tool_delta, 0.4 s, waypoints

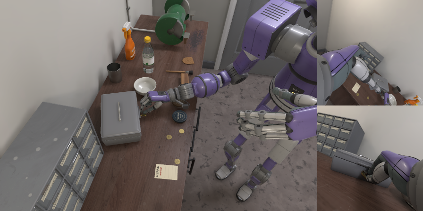R -72 817 648, -67 67 -32, -71 -70 0, 0, tips 14 37 124, 16 58 125, 6 43 74, -10 40 66. L 217 358 304, -53 44 73, 80 -2 60, 96, tips 15 12 123, 21 -106 124, 4 -106 125, -13 -107 122. Camera 858, 0 77 64, 100 0 0

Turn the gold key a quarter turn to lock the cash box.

R498499493500499502500t503501500i500500500m500500500r500500500 L500500500
